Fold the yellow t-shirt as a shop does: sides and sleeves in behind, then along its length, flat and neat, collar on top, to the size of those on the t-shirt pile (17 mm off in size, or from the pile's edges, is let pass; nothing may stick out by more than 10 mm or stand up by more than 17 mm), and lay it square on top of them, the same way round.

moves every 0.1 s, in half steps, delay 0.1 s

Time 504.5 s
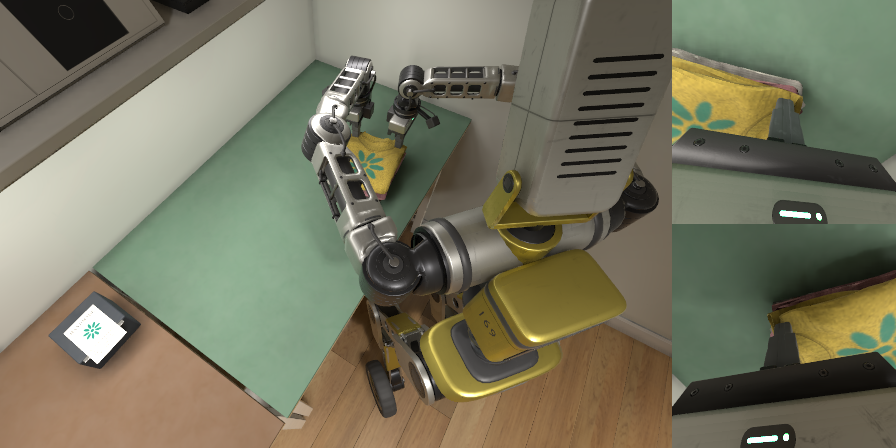C560 R545694430500600501452500412000e615630411 L514694442500600500539500592000e494628373

hold
R500502500
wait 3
R502502501 L501502503
hold
R503502503 L502502505
R504502506 L503502508
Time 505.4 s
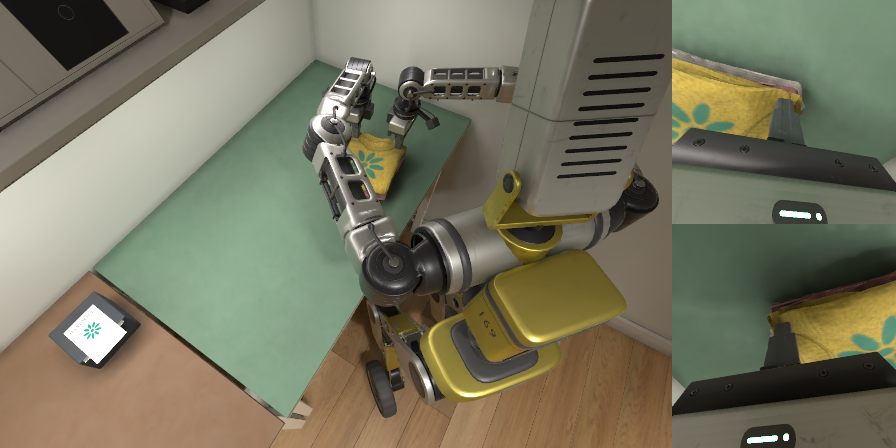C560 R545694430500600501452500412000e615631411 L514694442500600500539500592000e495629373

R506502507 L505502509
R505502504 L503502508
R505502504 L503502508
R504502506 L504502506
R504502506 L504502506
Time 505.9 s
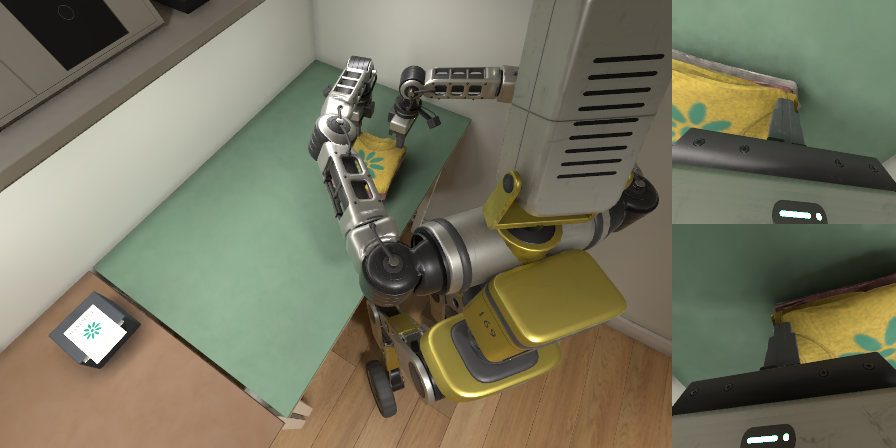C560 R546694431500600501452500412000e616631411 L515694444500600500539500592000e498630374

hold
hold
hold
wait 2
R500488500 L499490502
R500476500 L499478502
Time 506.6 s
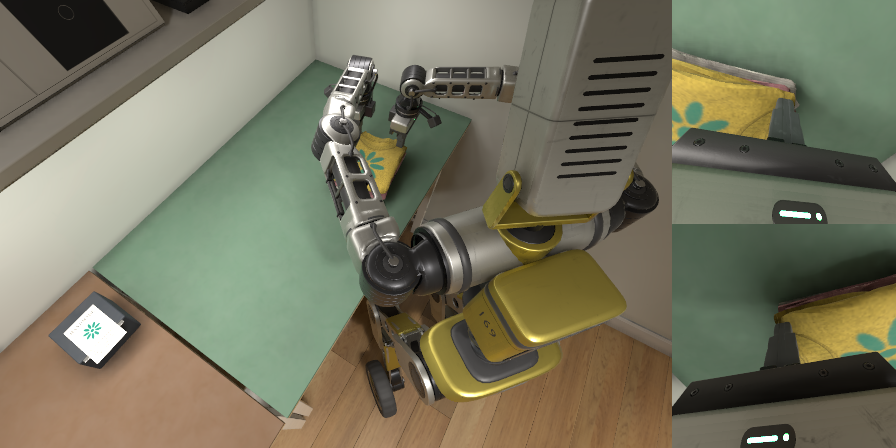C560 R547694431500600501452500412000e616630411 L515694444500600500539500592000e499630375

R500470500 L500470500
R499472497 L499468497
R495472487 L492470488
R492472474501498498500 L487474476
R486470463501494498500 L480470467
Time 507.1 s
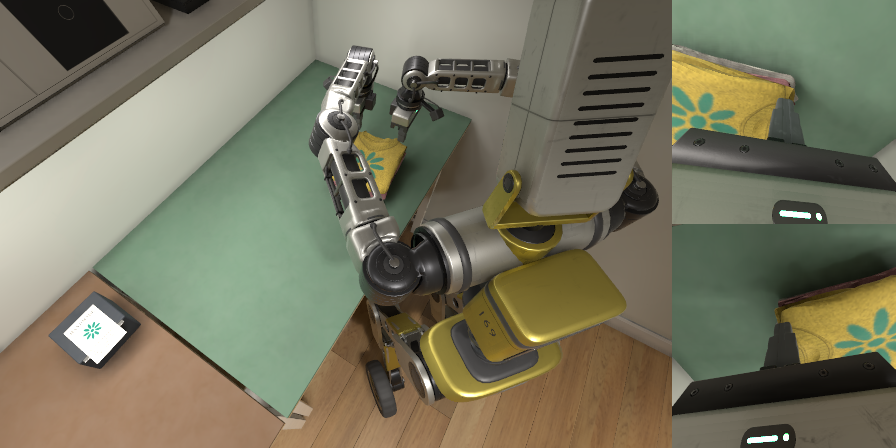C560 R546686430500600501452501412000e616626411 L514686443500600500539500592000e494625372

R484466458498494499500 L476464461
R485462456498494499500 L475462458
R485464456500494500500 L477464459
R487468461500496500500 L481468465
R490474469500496500500e494478495 L485474471
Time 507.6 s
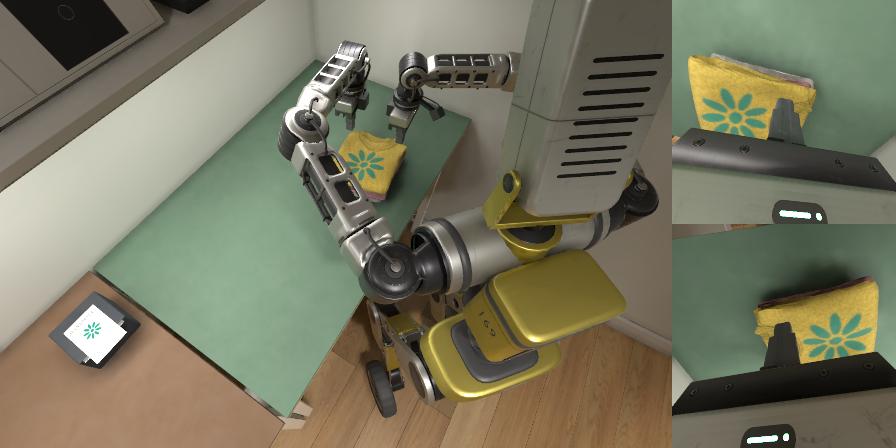C560 R542677418500600501457501410000e613621410 L508677432500600500539500592000e481617364

R494484484 L490484482
hold
hold
R500502500
R500502500 L501502503
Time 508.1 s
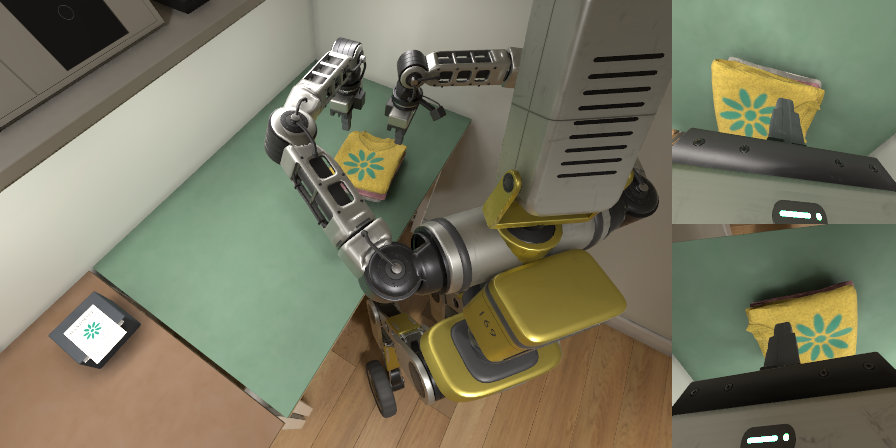C560 R541674415500600501458501409000e613619409 L506674429500600500539500592000e479615362

R504512511500502500500 L506512511
R509522524499504502500 L510522522
R512532536499504502500 L514532531
R514536542500506500500 L517536534
R516536542501506498500 L518538537
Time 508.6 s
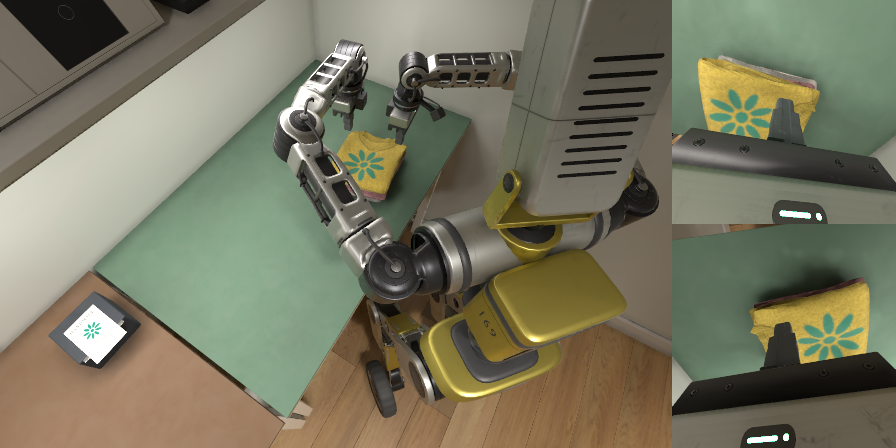C560 R543680421500600501456500410000e615623410 L509679434500600500539500592000e485620367

R515536540500506500500 L516536536
R512532536 L514534533
R511528529500504500500 L512528527
R508520517 L508520517
R502514505 L502514505
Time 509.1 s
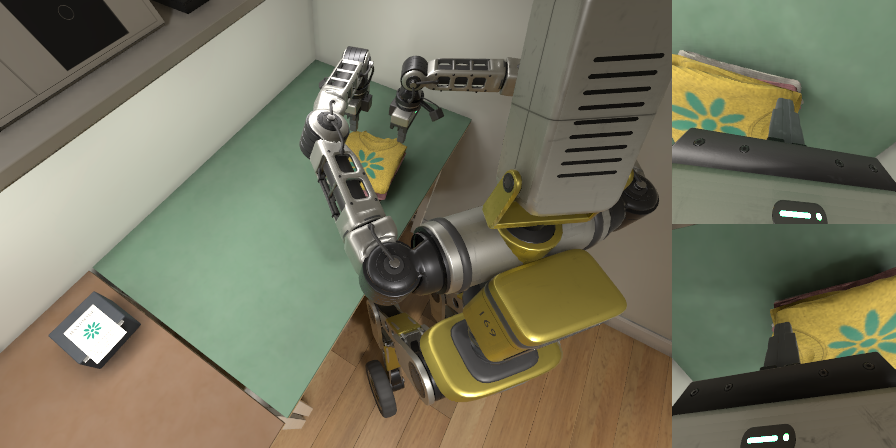C560 R546688430500600500452500412000e616627411 L513688443500600500539500592000e496627373

R500514500 L500514500
R500516500 L500516500
R500518500 L500518500
R500516500 L500518500
R498514499 L500516500
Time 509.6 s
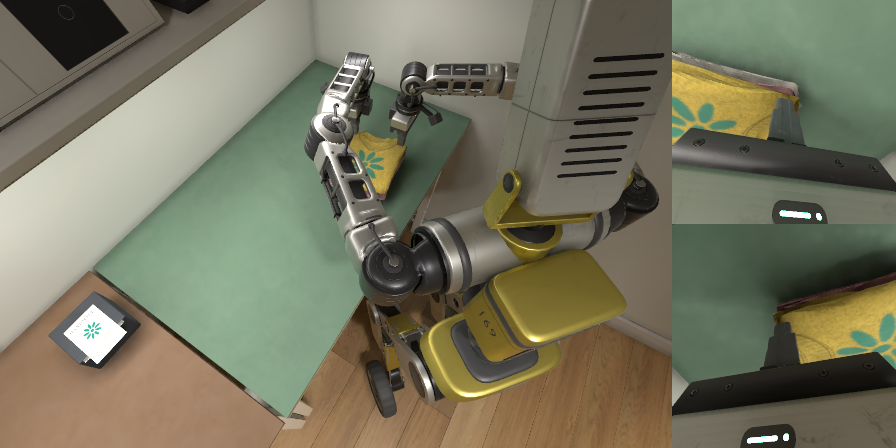C560 R547692430500600500452500412000e616630411 L513692443500600500539500592000e496629373

R500512500 L500512500
R502508501 L501506503
L502504505
R503502503 L503504508
R503502503 L503502508
